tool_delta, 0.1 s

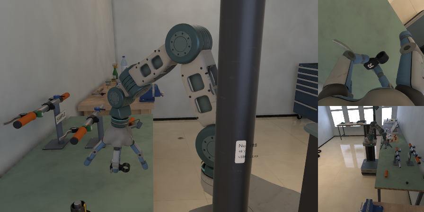R -163 420 770, -15 99 7, 6 8 -99, 23, tips 0 -20 155, 104 0 152, 0 23 157, -104 0 153. Base. Camera 496, -1 26 97, 100 2 0

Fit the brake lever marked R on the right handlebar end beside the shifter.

R474505477511484499485t500535474i495500503m500447449r503500502 B500500500
